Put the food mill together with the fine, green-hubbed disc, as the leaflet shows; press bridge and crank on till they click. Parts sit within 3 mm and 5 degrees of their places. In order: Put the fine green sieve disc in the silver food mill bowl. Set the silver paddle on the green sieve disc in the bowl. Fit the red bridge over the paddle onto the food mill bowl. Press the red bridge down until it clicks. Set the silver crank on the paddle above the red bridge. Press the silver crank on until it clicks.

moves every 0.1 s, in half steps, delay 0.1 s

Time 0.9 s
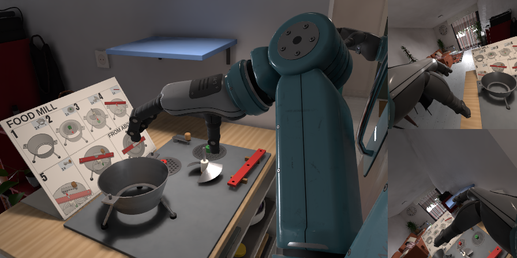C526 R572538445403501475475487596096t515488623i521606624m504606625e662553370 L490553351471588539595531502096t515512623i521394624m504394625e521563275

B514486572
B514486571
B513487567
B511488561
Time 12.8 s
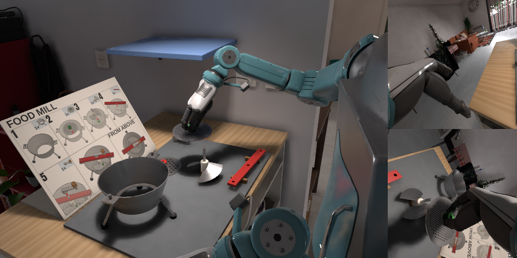C526 R493598457470593521443500418016t515528625i521559626m504561625e586577467 L481610328463590522589527538096t515512623i521394624m504394625e545616272

R472494398500496500500
R472494398500494500500
R467496400
R461498407498496501500
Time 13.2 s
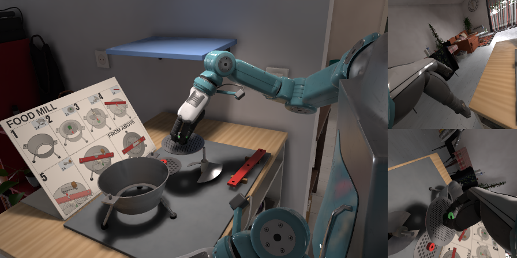C526 R486597433469593521445501416017t515528625i521559626m504561625e572582462 L481610328463590522589527538096t515512623i521394624m504394625e545616272

R451500419498494501500
R439502432500494500500
R424504446500494500500
R416506460
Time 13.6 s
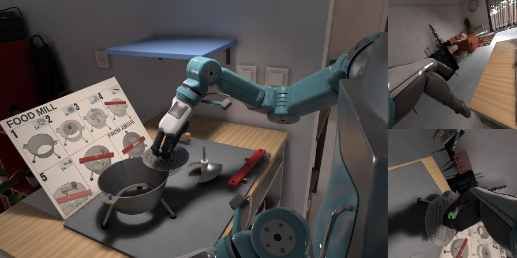C526 R475597419468593519448500414017t515528625i521559626m504561625e560585456 L481610328463590522589527538096t515512623i521394624m504394625e545616272

R423508473499496502500t503521493
R435506480
R452504488499498502500
R469502493500498500500
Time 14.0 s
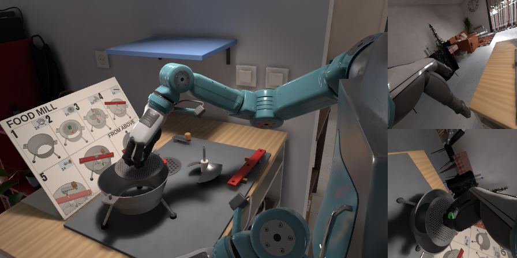C526 R459598413468593518451500413016t515529624i521559626m504561625e546583448 L481610328463590522589527538096t515512623i521394624m504394625e545616272

R487502496
hold
hold
hold
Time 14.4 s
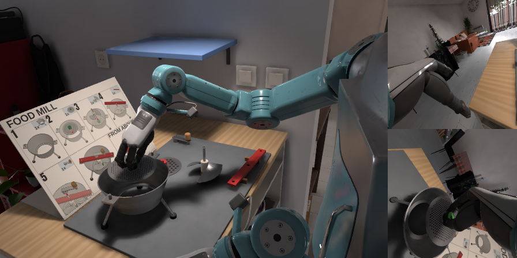C526 R457599412468593518451500413016t515529624i521559626m504561625e542582446 L481610328463590522589527538096t515512623i521394624m504394625e545616272

R498528501495500494500
R496558501493500489500
R496570499495500490500
R499564498496500493500
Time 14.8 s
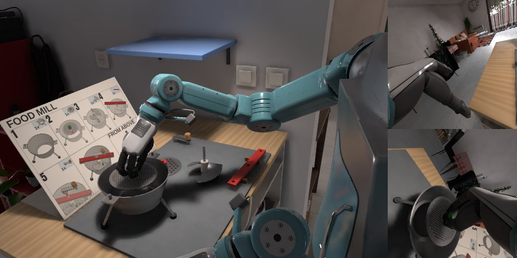C526 R456607412472595515451500413016t515529624i521559626m504561625e543584445 L481610328463590522589527538096t515512623i521394624m504394625e545616272

R500546500
R500530500
R500514500
hold
